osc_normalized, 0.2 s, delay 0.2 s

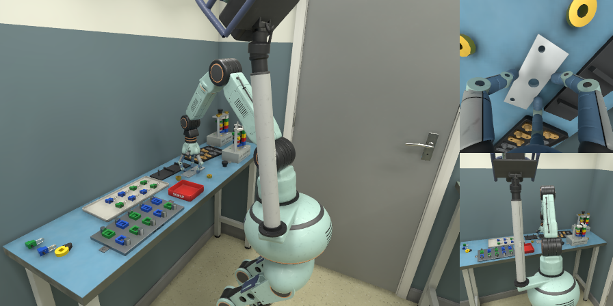R 440 -138 18, 0 0 -100, 100 -7 0, 57, tips 0 -41 147, 28 20 145, -28 20 145. Base. Camera -291 897 597, 41 -84 -36, -89 -45 3

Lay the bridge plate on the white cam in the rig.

[0.001, 0.000, 0.004, 0.000, 0.000, 0.000, 0.26, 0.000, 0.000, 0.000, 0.017, 0.009, 0.003, -0.008, 0.002, 0.000, 0.000, 0.000, 0.000]
